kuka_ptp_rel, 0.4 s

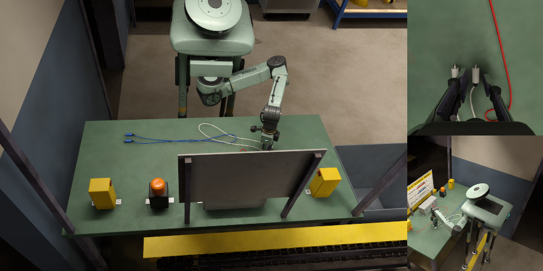R joints -108 106 75 125 -106 -92 -85, 510 272 21, 4 9 -99, 91 -41 0, 32. Torso joints 588. Base. Camera 1387 -95 1187, -64 5 -77, 1 100 5

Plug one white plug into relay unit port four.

PTP_REL {A1 0.11, A2 0.01, A3 0.06, A4 -0.11, A5 0.02, A6 -0.03, A7 -0.01}
GRIP(0.0)
